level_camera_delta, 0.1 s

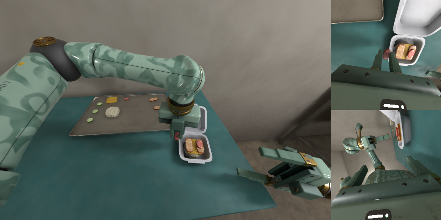R 229 299 124, -96 -1 27, -1 100 0, 110. L 39 315 230, -1 100 0, 98 1 -19, 19. Base. Head 17 41. Camera 400, 0 66 75, 100 0 0

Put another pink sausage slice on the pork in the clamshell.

L542501491500489499499 B500500500 E499500
